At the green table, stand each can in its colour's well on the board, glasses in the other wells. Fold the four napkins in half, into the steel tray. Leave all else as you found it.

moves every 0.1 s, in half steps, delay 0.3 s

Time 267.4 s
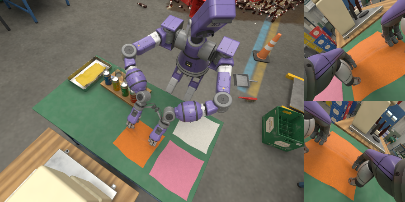C558 R487747358500600501442501418032t515523624i521570625m504570625r488571622e475675446 L518747334500600500558500581034t516478624i521429625m504430625r487429622e606679364

R473512459 L474510460499502501500
R483520472 L484522473497502500500
R490526484 L490526484
R496524493 L496524493
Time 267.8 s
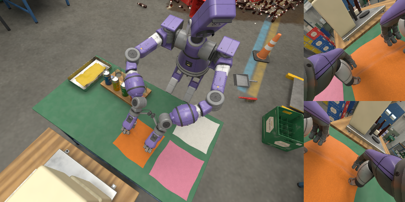C558 R481748348500600501440501420033t515523624i521570625m504570625r488571622e480676439 L512748324500600500560500580033t515477624i521429625m504430625r487429622e597680367

R499516499 L499516499500500500500
hold
R500502500
hold
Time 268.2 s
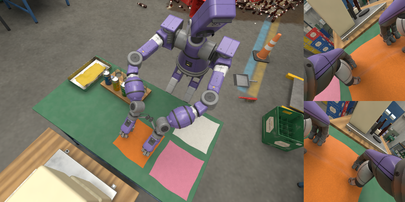C558 R479753345500600500440500420033t515523624i521570625m504570625r488571622e484680436 L510753321500600500561500579033t515477624i521429625m504430625r487429622e591683370

hold
R500502500 L500504500
R500506500 L500506500
R500508500 L500508500
R501510501 L500510500i500499500r500501500
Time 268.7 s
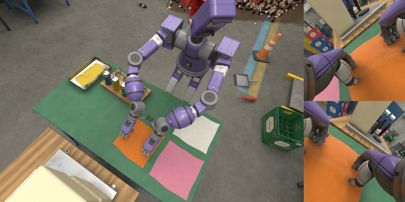C558 R479753345500600500440500420033t515523624i521570625m504570625r488571622e484681436 L510753321500600500561500579033t515477624i521429625m504430625r487429622e591684370

R501512501 L500512500t500493499i500503500m500501500r500505500
Rt500500501 Lt501486497i500507499m500503499
Lt501482496i500509498m500505499
Rm499500500 Lt501486497r500502500
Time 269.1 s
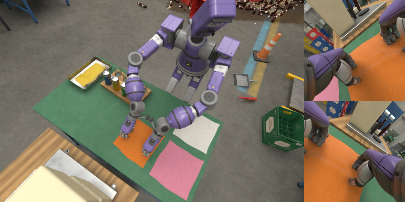C558 R479754345500600500440499420032t515523624i521570625m504570625r488571622e485681436 L510754322500600500561500579033t515477624i521429625m504430625r487429622e591684371

Lt499511503i500499501m500497501r500496500
Li500497501
Lt499514503
Rt501499501 L501512501t500508501i501497501
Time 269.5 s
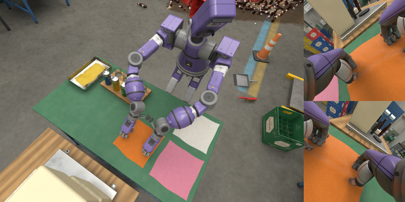C558 R479753345500600500440500420032t514523624i521570625m504570625r488571622e485681435 L510754321499600499561501579013t516461621i521432624m504434624r487434622e591685371

Rm501500500 Lt500509501
Lt499510501
R499512499501500499500 Lt499509501i501497501
R499510499 Lt499508501
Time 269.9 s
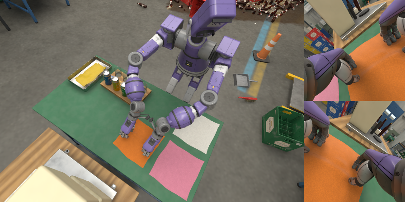C558 R479753345500600500440500420032t514524625i521571625m503570625r488571622e485681435 L510754321499600499561501579026t515472623i521431625m504430625r487430622e591685371

Rt502498500 Lt499508501i501496501
hold
hold
Rt502499500 Lt499508501i501495501
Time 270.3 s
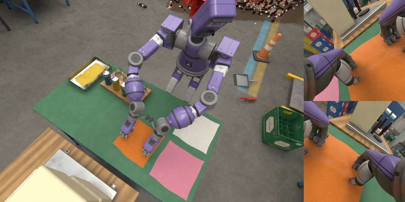C558 R479753345501600501440501420032t514524625i521570625m504570625r488571622e485681435 L510754321500600499561501580030t515475624i521431625m504430625r487429622e591685371

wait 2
Rt501505500i500495500m500496500r500494500 Lt499499501i500503501m500504500r500506500
Lt500498500i500504500
Rt501506500m500496500r500494500 L500512503t500497500i500505500m500504500r500506500
R500512503t500506499i500493499m500496500r500494500 Lt500495500i500507499m500504500r500506500
Rt500506499m500496500r500494500 Li500502499m500504500r500506500
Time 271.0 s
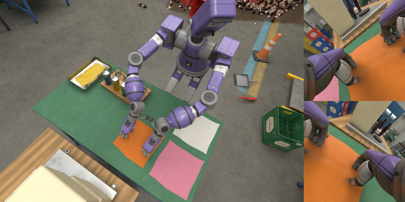C558 R479753345501600500440501420032t515523625i521570625m504570625r488570622e485681435 L510754321500600499561501580030t515476624i521431625m504430625r487430622e591685371

Rt500506499i500498499m500496500r500494500 Lt500496500m500504500r500506500
Rt500504500m500495500r500494500 L503512503t500495500i500501500m500505500r500506500
R501512501503500500500t500503500r500494500 Li500499500m500504500r500506500
Rt500503500i499500500m500495500r500494500 Lt500496500i500499500m500505500r500506500
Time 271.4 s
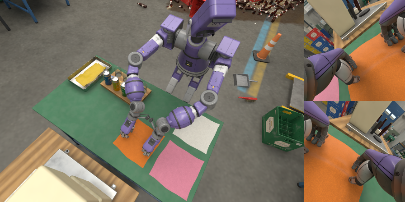C558 R479753345501600500440500420023t515528624i521568626m504564625r488562622e485681435 L510754321499600499561501580024t515473624i521433626m504436625r487439622e591685371

Rt500505500i500501500m499500500r500494499 Lt500494500m500505500r500506499
Rr500494499 L500510497m500505500r500506499
Rt500506500r500494500 Lt500493499i500499500m500505500r500505500
Rt501506500 Lt500492499m500505500
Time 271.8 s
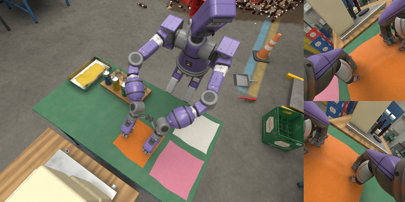C558 R479753344500600500440500420019t515531624i521567625m504562626r487554622e485681435 L510754322500600500561500579018t515470625i521433625m504441625r487446622e591685370

Rt501505498i500499500m501498499r500507500 L500512497t500491499m500505500
Rt502516494i500492498m501494498r500512500 Lm500505500
R497512500t503526489i499486496m501491497r500511500 Lt501490499i500499500m500505500
Rt504529488i499486496m500492497r500505500 Lt501489499
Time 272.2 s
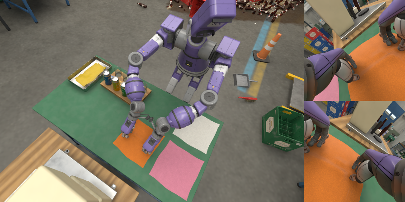C558 R479753345500600500440501420017t514534625i521568625m503563626r487548622e485681435 L510754322500600500561500579014t515469625i521432625m504447625r487452622e591684371

Rt502518492 Lt501488499
R500508500t502510495 L500512497t501485498i500499500
R499510499t503510495i500491497m500496498r500499500 L500510497t501484497i500501500r500495500
R499512499m500495499 Lt502476492i500508499m500504498
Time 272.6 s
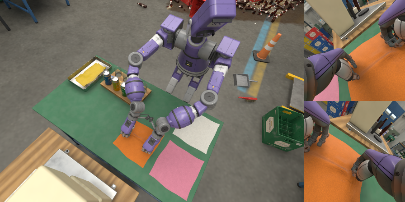C558 R479754345500600501440501420000t516552618i520560623m504557623r487559622e485681435 L510753322500600500561500579011t514468626i521432625m504453625r487453622e591684370

Rt503511495 Lt503468487i499515496m501507496r500498500
L499510496t504467485i499516495m501509495
Rr500499500 L500508497t502478489m501507496
Rt503512494i499491498m501496499 L501508499
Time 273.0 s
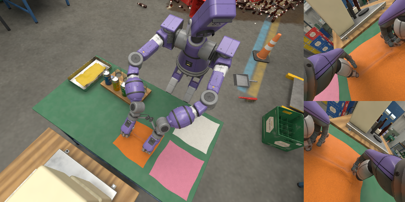C558 R479754345500600500440500420000t515552619i521559623m504555623r487558622e485681435 L510753322500600500561500579001t515459626i521433625m504453626r487450622e591684370

Ri499491497r500499500 L501510499
Rt503512494r500499500 Lt502481490
Rt503513494i500490497m500495498r500499500 L500512497
hold
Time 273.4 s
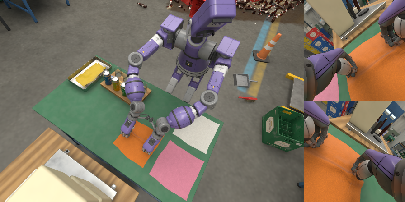C558 R479754345500600500440500420000t515552619i521559623m504555623r487557622e485681435 L510754322500600500561500579000t516446622i521438624m505457623r487450622e591685371

R499502499500500500500t500491505i500501502m500499502r500496500 L499502499500500500500
Rt500492505i500500502m500498502r500495500 Li500511497
Ri500498501m500497501r500495500
Rt500499502i500496500m500495500r500495500
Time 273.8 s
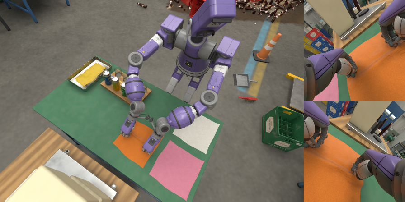C558 R479754345500600500440500420000t515552620i521559624m504554624r487556622e485681435 L510754322500600499561501579000t516446622i521438624m505459622r487450622e591685371

Ri500495500m500495500r500495500
Ri500495500m500495500
Ri500494499m500499499
R501508501i500493499
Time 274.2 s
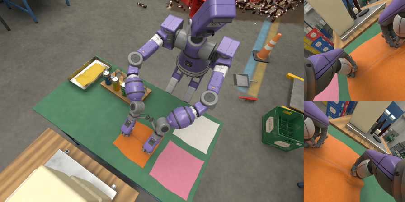C558 R479753344500600500440500420000t515545625i521557626m504551626r487550622e485681435 L510754321499600499561501579000t516445621i522437624m505459622r487450622e591685370

Ri500492498
R501506501
R500506497t501513496i499492497m501496499 L499504499
R499506496t502524491i498486494m501493497 L497506497
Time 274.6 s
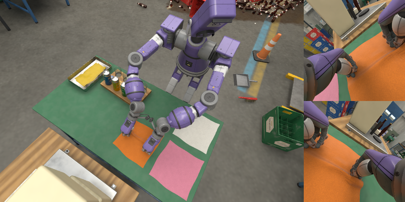C558 R479753344500600500440500420000t515544625i522554627m504550626r487547622e485681435 L510754321499600499561501579000t516444621i522437624m505459622r487450622e591685370

R494506492t504533485i497482492m501491496 L496506496
R493506487m501492495 L496504493
R491504483m501492495 L496504493
R489504483 L496504493
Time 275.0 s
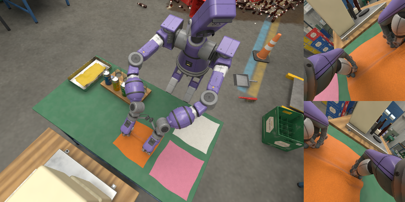C558 R478753344500600500440500420000t515546625i523552626m504549626r487547622e485681435 L510754321499600499561501579000t516445621i522438624m505459622r487450622e591685371

R489506483 L494504492
R489506483 L496506490
R489506483 L496504490
R489506483 L494504492
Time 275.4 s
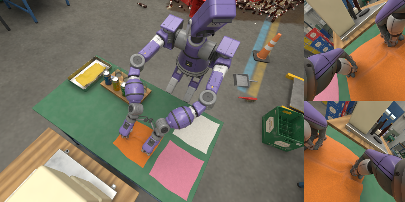C558 R477753341500600500440500420000t514548624i522552626m505549625r487547622e488682433 L509754320499600499561501579000t516444621i522438624m505459622r487450622e589685371

R490506484 L496506493
R490506487 L497506494
hold
L499506496
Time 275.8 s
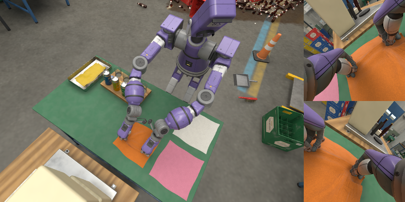C558 R475753337500600500440500420000t514548624i522552626m505549625r487547622e492683430 L508754319499600499561501579000t516444621i522438624m505459622r487450622e587686373

hold
hold
Ri497483492
hold
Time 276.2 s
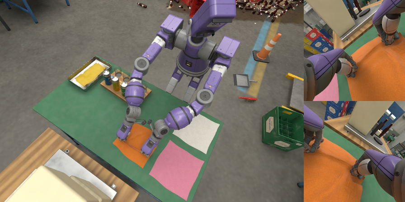C558 R474753336500600500440500420000t514548624i522552626m505549625r487547622e495684428 L507754318499600499561501579000t516444621i522438624m505459622r487450622e586686373

hold
hold
hold
hold
hold
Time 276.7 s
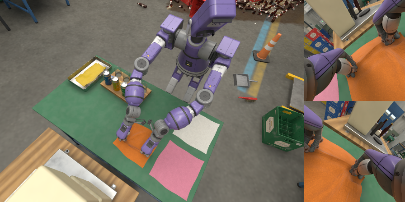C558 R473753336500600500440500420000t514549624i524551626m505549625r487547622e495684428 L507754318499600499561501579000t516444621i522438624m505459622r487450622e586686373

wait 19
R501492499500498500500t504523489i496487494m500494497r500502500 L501494499501498499500t502486493i498510497m500500499r500499500
R503480500500496500500t502505496i497497497m499504499r500509500 L501482501501496499500t501503499i499504499m499490502r500492500
R507468513500494500500t501488500i497511499m499514500r499516501 L507470510501494499500t499522503i499498500m499479503r500483501
R517468531500494500500t501479501i499514500r499520501 L513466524501492499500t499528503i500496500m499476503r501487500
R524480544500494500500t501479501i499512500m500510500r500512500 L521476535500492500500t499525503i500495501r501491499
R528494548m500507500r501506499 L527490544500494500500i500497501m500491501r500496499
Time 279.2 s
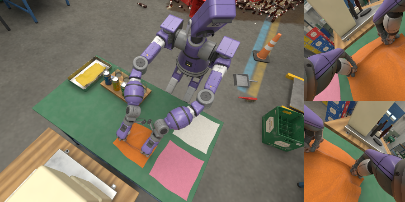C558 R474751336500600500441500419000t514549623i522554626m504552625r487552622e493683429 L508752318500600500559500580000t516446621i521437625m504456622r487446622e586685373

R530500549501496499500r501502499 L530500544501496499500
R528504551501494499500 L527502544501496499500t500502500e538488487
R524510544 L523508540500496500500r500499500e528492491
R519514532 L518514530
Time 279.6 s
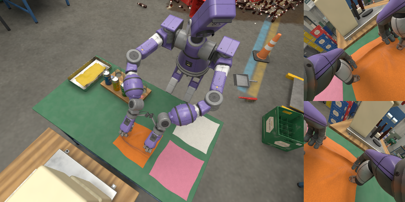C558 R479747345499600499444499417023t515528624i521567625m504565625r487567622e482677437 L512747326500600500555500583024t515473624i521433625m504434625r488434621e596681368

R514518520 L513518518
R509518511 L506516508
R504512507 L501510504
hold
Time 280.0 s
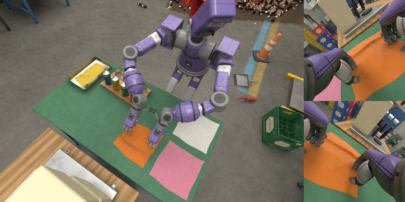C558 R484749354500600500446499416025t515527624i521567625m504567625r488568621e477676444 L517749334500600499553501585026t515474624i521433625m504433625r487432621e602680366

hold
hold
R500506500 L504506507
R501510501 L509512514
R501512501 L510514516
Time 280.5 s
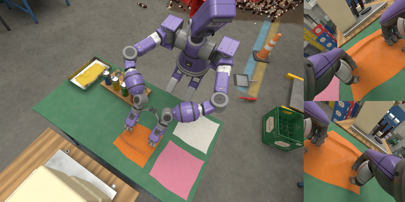C558 R485751355500600500446500416025t515527624i521567625m504567625r488568621e476677444 L518751334500600500553500585026t515474624i521433625m504433625r488432621e603681366

R501512501 L510512516
hold
hold
R500502500
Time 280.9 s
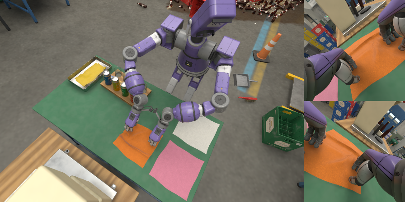C558 R485753355500600500446500416025t515527624i521567625m504567625r488568621e477678444 L519753337500600500553500585026t515474624i521433625m504433625r488432621e605682366

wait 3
L500502500
Rt500499501
R500504500 L500504500
L500506500
R501504501t499499500 L501506501
R503504503 L503506503
R504504507t500498500 L504504504
R507504513 L504504507
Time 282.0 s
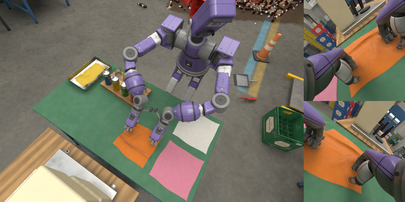C558 R485753356500600500446500416025t515527625i521567625m504567625r488568621e477679444 L520754338500600500553500585026t515474624i521433625m504433625r488432621e605683366

R510504516t500496501 L506506508501500499500
R513504518 L509506511
R511504520i500498500 L510506513i500504499
R513504521 L509506511i500505499
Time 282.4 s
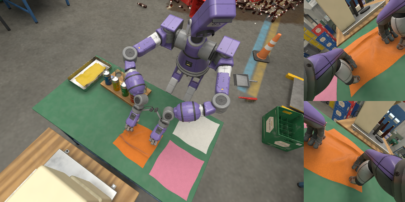C558 R486753357500600500446500416025t515528624i521569626m504567625r488568621e476679445 L520754338500600499553501585027t515474624i521431626m504433626r488432621e606683365

R514504520t500494500i500498499 L509506511i500506499
R513504521 L510506513i500506499
R513504521i500498499 L510506513
R513504521t500495501 L510506513i500504499
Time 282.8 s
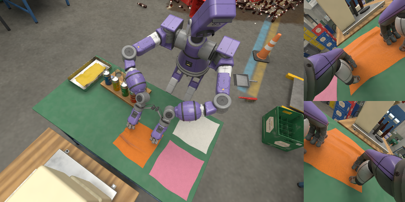C558 R489753360500600500446500416025t515528624i521568626m504567625r488568621e475679447 L522754340500600500553501585027t515473624i521430626m504433626r488432621e607683365

R513504518t500501500r500495500 L509506511i500499500m501502499
R513504518t501508499i500497500m501497500 L509506511i500497500
R511504517t501513497i500493499m501496499r500495500 L509506511t499501501i500497501
R510504516t501512497m500495499 L507504510t499503501m500502500
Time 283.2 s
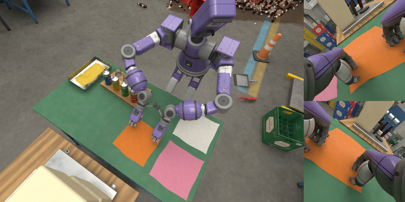C558 R491754364500600500446500416026t515526624i521566625m504568625r488568621e473679449 L523754342500600499553501585025t515473624i521436625m504431626r488432621e609683365

R507504513t499493502i500504501m499500500r500504500 L506506508t499504501
R504504507m500502501r500505500 Lm500500501
R501504504 L504506504t499505501
Rt500493501i500504501 Li500503499m500499500
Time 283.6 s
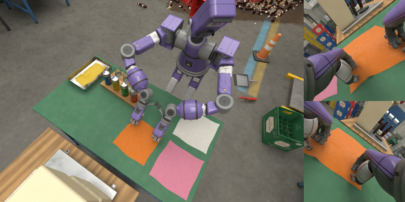C558 R494754368500600500446500416010t516538621i521561624m504566625r488563621e472679451 L524754344500600500553500585024t515471624i521431626m505433625r488432621e611683365

Rt500493501 Lt500502500
Rt500493501i500503500m500501500 Li499504499
Rt500493501 Li500501500
R500500500t500488501i501508500m500506500r500505500 L500500500t500508500i500494500m499494500r500495500
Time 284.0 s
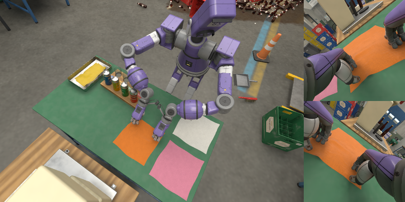C558 R494754368500600500446500416021t515531624i521566625m504567625r488568621e472679451 L525754344500600500553500585028t514474625i521430626m504433626r488432621e611683365

R500488500503500500500t500481500i501515500m500513500r500511500 L500490500501502499500t501515500i500488500m499487500r500489500
R494478492504502499500t500480500i500514500 L494480492503502500500t501516500
R483474477503502497500t500492500i500506500m500506500 L486474480504502499500t500507500m500494500
R476480465503502497500t500502500i499499500 L479480470t500499500
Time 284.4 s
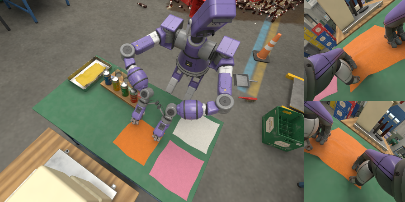C558 R494753368500600500446500416028t515526624i521569625m504569625r488569621e472679451 L525754345500600500553500585028t515475624i521433625m504432625r488431621e611683365

R474492460t500506500i500497500m500499500 L474490466501502499500m500501500
R472496458501502499500m500499500 L473498462501504499500
R472498458 L474500460501502499500
R472500458501502499500 L474502463501502499500
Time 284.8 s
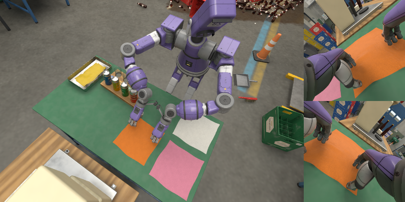C558 R491749364502600503445503416054t515511624i521580625m504579625r487578621e473676449 L522749341501600502555497584051t515488624i521422625m504420625r487421621e609681365

R472504458 L473502462
R474508463500502500500 L476508465501502499500e460502511
R482516473 L483516475
R487518482500500500500 L487518484
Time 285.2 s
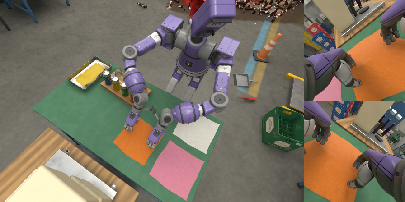C558 R485748355503600504444505417049t515515624i521578625m504579625r488579621e477676443 L517749333503600504556495583049t515485624i521422625m504421625r487421621e601681366

R494518492 L496518493
R499514499 L499512499
L500506500
hold
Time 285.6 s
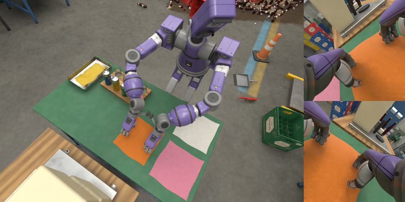C558 R481751349503600505444506418049t515515624i521578625m504579625r488579621e481679439 L513752327504600505557494582048t515485624i521422625m504421625r487421621e594683369

hold
R500502500 L500502500m501501500
R500504500 L500504500
R500506500 L500506500
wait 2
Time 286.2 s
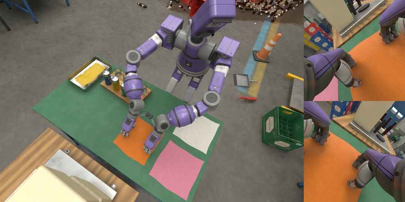C558 R481753349503600504444505417048t515515624i521578625m504578625r488579621e482680438 L512753327503600504557494582048t515485624i521422625m504422625r487421621e594684369

L501506501
R501506501 Li500499501
R503506503 L501506504
R504506507 L504506507
R507506510m500500501 L507508510
R509506514 L510508513
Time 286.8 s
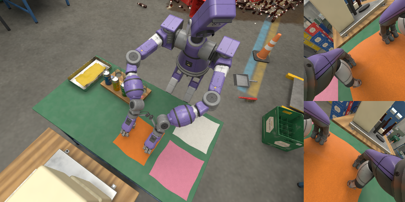C558 R481753349503600504444505417048t515515624i521578625m504578625r488579621e482680438 L512753327503600504557495582048t515485624i521422625m504422625r487421621e594684369

R510506516m500496500 L510506516i501503500
R510506516m500494500 L510506516i501507500
R510506516m500493500 L511506514i501508499
R510506516m500493500 L510506516i500509499
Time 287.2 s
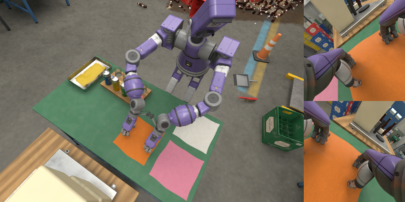C558 R482753350502600504444504417051t515515624i521578625m504583626r488579621e480680440 L513753328503600504557496582051t515485624i521416626m504422625r487421621e596684368

R510506516m500493499 L510506516i499509499
R509506514 L510504513i499507500
R507506513 L510506513i500505500m499500500
R506504511 L509506511i500499500
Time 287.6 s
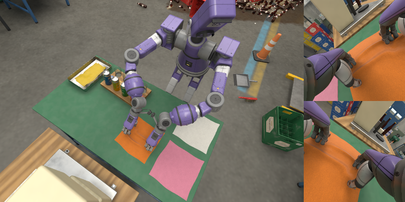C558 R484753353502600504444504417049t515515624i521578625m504580626r488579621e479680441 L515753331503600504557495582049t515485624i522420625m504422625r487421621e599683367

R506504508 L506506508i500496500m499502500
Ri500497500 L506506506m500504500
R501504504m501500500
Lm500505500
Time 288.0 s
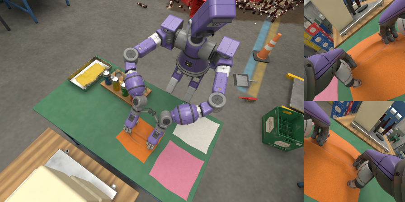C558 R485753355503600504444505417048t515515624i521580625m504575625r488579621e478679443 L517753333503600504557495582047t515485624i521426625m504419625r487421621e601683367

Ri500496500m500501500 Lm500506500
Rm500501500
Rm500502500 Lm501506500
Ri499496500
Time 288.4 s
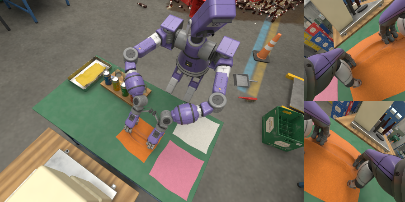C558 R485753356503600504444505417048t515515624i521580625m505576625r488579621e477679443 L517753334503600504557495582049t515485625i521422625m504419625r487421621e601683367

R500502500 L501506501t500495500i500505500m500501500r500505500
R499498499 L500504500
R497496497500500500500 L499504499501498501500t500495500m500499500r500505500
R499498496499500501500i500499500 L499504496t500496500i500505500r500505500
R499500496i501502500 L499504496499500501500t500496500r500505500
R497500494499502501500 L499502496t500496500i500504500r500505500
